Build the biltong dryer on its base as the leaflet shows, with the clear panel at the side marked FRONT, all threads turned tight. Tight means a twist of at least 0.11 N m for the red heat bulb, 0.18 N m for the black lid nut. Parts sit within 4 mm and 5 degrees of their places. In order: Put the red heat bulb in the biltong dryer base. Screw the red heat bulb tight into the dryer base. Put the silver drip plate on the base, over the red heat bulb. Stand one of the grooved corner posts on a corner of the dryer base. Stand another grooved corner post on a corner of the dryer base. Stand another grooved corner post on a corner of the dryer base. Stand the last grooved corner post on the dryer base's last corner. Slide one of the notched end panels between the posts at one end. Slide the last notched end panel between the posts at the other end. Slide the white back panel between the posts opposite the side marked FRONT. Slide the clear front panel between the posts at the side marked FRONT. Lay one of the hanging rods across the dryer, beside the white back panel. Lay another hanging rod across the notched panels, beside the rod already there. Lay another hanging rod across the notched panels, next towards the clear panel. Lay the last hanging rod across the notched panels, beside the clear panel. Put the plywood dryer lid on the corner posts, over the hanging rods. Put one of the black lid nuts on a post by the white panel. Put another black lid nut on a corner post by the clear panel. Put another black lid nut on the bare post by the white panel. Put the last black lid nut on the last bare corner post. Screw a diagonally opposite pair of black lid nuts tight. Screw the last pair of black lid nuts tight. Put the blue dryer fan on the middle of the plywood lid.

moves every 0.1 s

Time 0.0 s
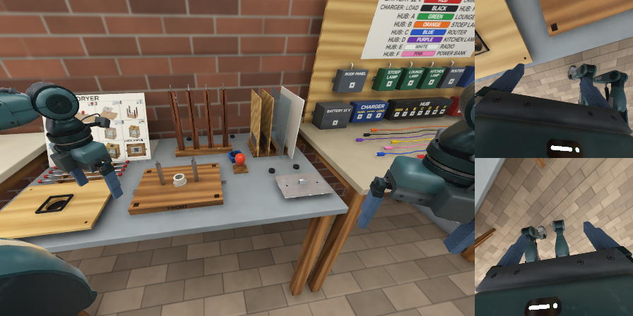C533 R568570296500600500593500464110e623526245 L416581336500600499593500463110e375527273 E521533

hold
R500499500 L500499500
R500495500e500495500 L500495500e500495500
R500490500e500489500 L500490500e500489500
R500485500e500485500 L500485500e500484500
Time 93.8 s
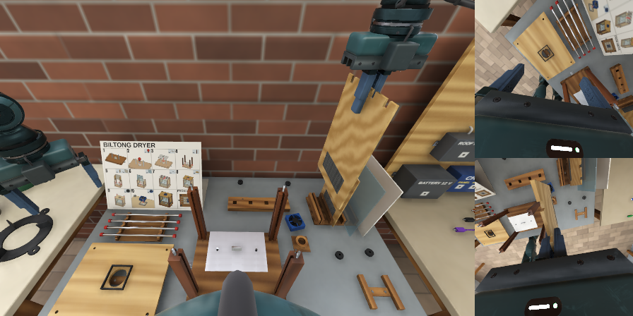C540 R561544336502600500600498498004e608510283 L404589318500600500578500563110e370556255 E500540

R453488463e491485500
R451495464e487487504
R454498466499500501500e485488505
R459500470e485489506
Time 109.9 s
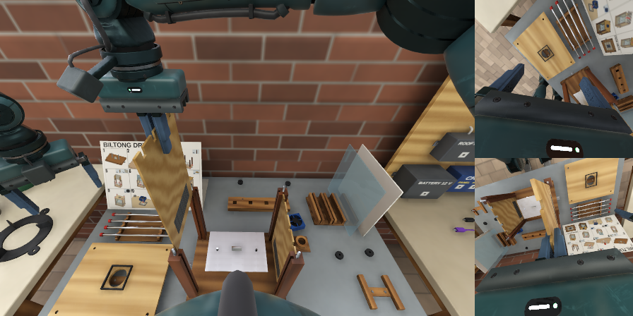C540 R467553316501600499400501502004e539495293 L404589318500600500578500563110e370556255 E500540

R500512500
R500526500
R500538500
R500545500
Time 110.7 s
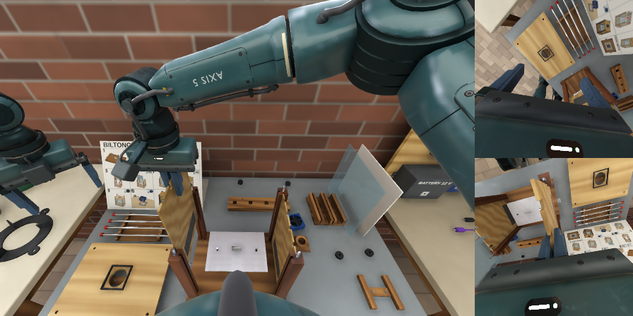C540 R467585315500600499400500502004e537507300 L404589318500600500578500563110e370556255 E500540

R500549499
R500547499
R500546500
R500543501e496530508
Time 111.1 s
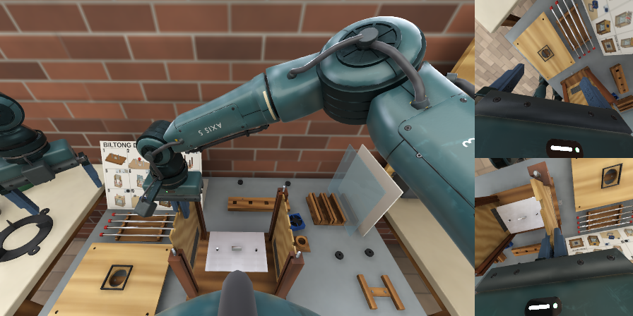C540 R467604315500600499400500502004e534517303 L404589318500600500578500563110e370556255 E500540

R500533500e501529508
R500523500e503524506
R500514500e502514503
R500509500e500507501
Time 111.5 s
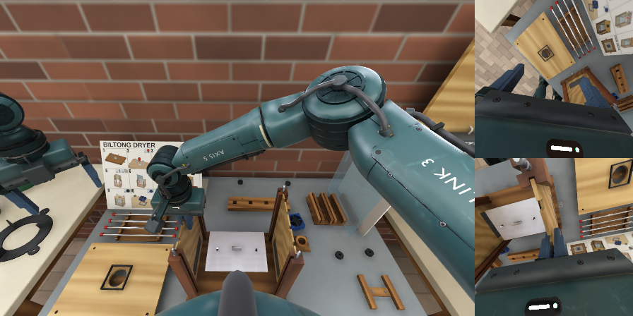C540 R467617315500600499400500502004e534528306 L404588318500600500578500563110e370556255 E500540

R500504500e501504501
Re501500500
hold
hold
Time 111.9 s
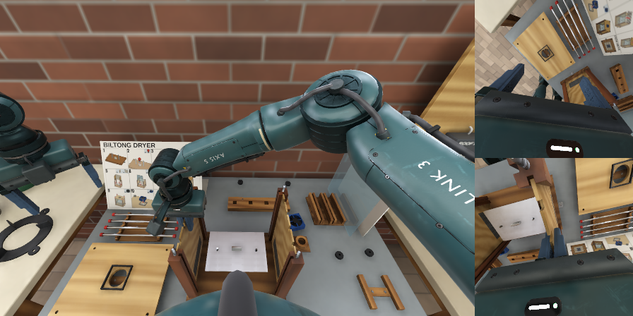C540 R467619315500600499400500502004e534529306 L404589318500600500578500563110e370556255 E500540

R500500500500500500518
hold
hold
hold
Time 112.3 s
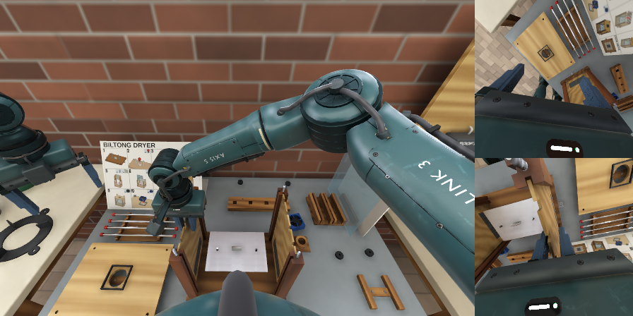C540 R467619315500600499400500502022e534529306 L404589318500600500578500563110e370556255 E500540

hold
hold
hold
R500498500
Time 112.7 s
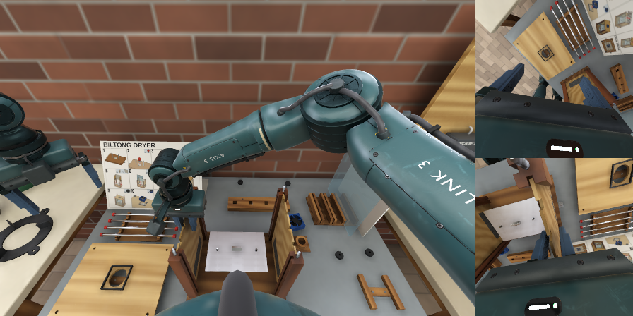C540 R467619315500600499400500502022e534529306 L404589318500600500578500563110e370556255 E500540

R500487500
R500473500
R500457500
R501448500
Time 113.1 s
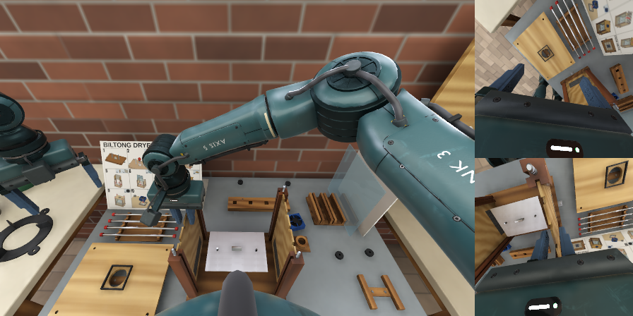C540 R467607315500600500400500502022e536522305 L404589318500600500578500563110e370556255 E500540

R506452502
R513462504500500500503
R528476509501500500500
R542490514501500500500
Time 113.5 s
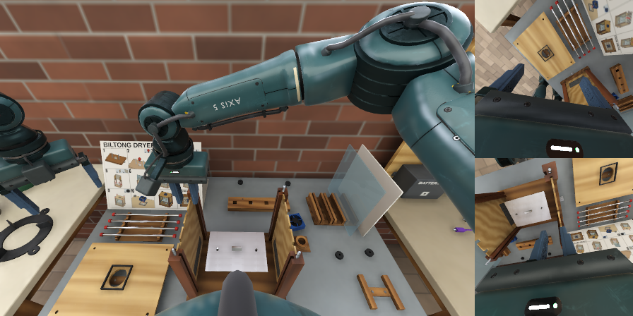C540 R474591317500600501400500502025e545512304 L404589318500600500578500563110e370556255 E500540

R552498518502500500500
R556501520
R557501519502500499500
R557501519502500499500
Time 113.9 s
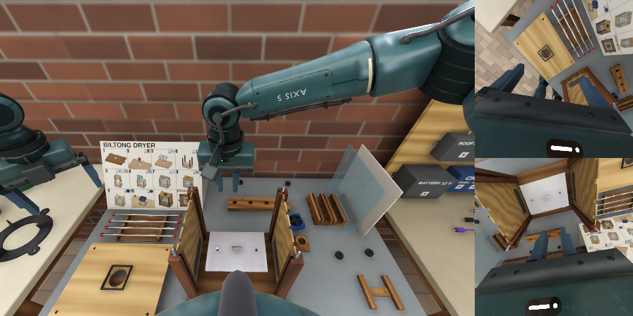C540 R498590325500600504400500502025e566510304 L404589318500600500578500563110e370556255 E500540

R556501519502500500500
R557502520502500500500e544500487
R557502520502500499500
R556501519502500499500
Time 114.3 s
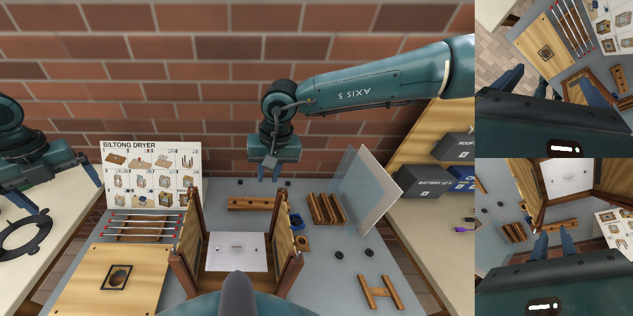C540 R522591334500600507400500502025e586510298 L404588318500600500578500563110e370556255 E500540

R557501519502500499500
R557501519502500500500
R557501519502500500500
R557502519502500499500e528508482
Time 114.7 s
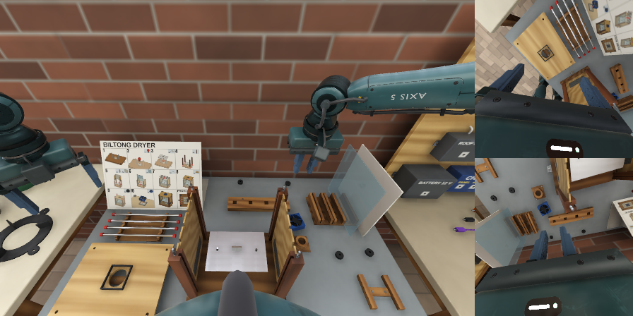C540 R544591341500600509400500501025e603515290 L404588318500600500578500563110e370556255 E500540

R557502520502500499500e524506482
R557501520502500500500
R557501519502500500500
R557502519502500499500
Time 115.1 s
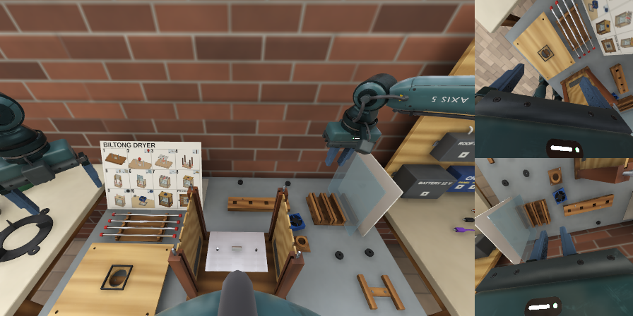C540 R570592350500599512400500501025e613519282 L404589318500600500578500563110e370556255 E500540

R556501519503500499500
R556501519
R557501519502500500500e505506496
R557501520503500500500
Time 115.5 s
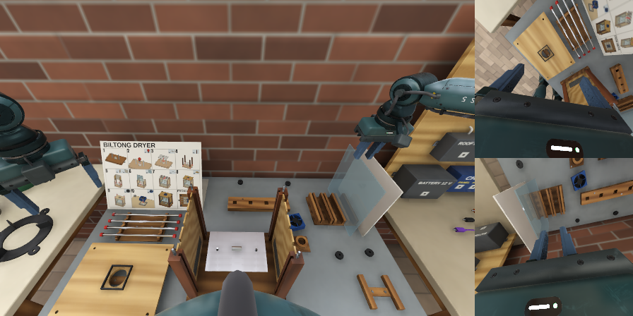C540 R598593359500599515400500501025e617523279 L404589318500600500578500563110e370556255 E500540

R555502519
R550505517502500500500
R537514513502500499500
R524523509
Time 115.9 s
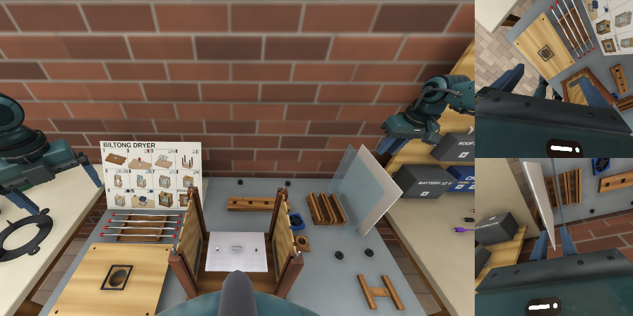C540 R619596366500598518400500501025e616528282 L404589318500600500578500563110e370556255 E500540

R511525505
R503521502501500500500
R500511500
hold
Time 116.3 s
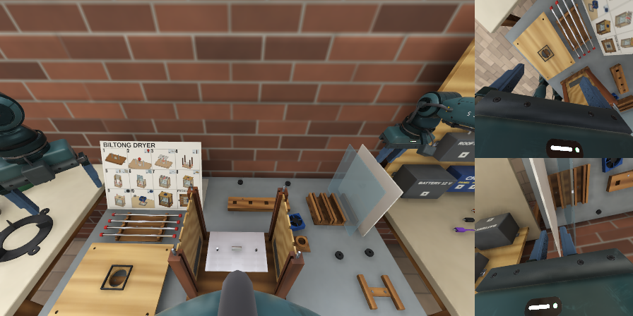C540 R622604367500598519400500501025e615533284 L404589318500600500578500563110e370556255 E500540

hold
hold
hold
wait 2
R502513503500500501500
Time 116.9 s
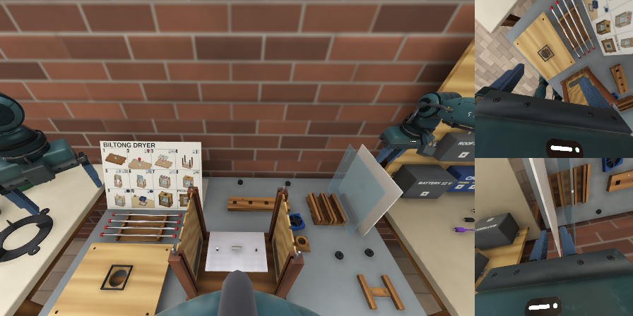C540 R622604367501598519400500501025e616533284 L404589318500600500578500563110e370556255 E500540

R503526505500500502495
R502533506500500502500
R500532507
R500528506
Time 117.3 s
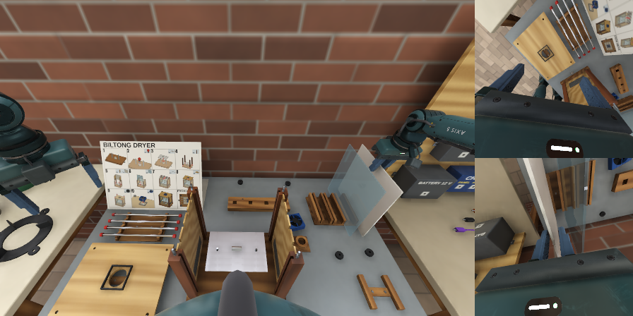C540 R622617369498598519400498501020e612541288 L404589318500600500578500563110e370556255 E500540

R500522504
R500512502
R500504501
hold
R500500500500500500480
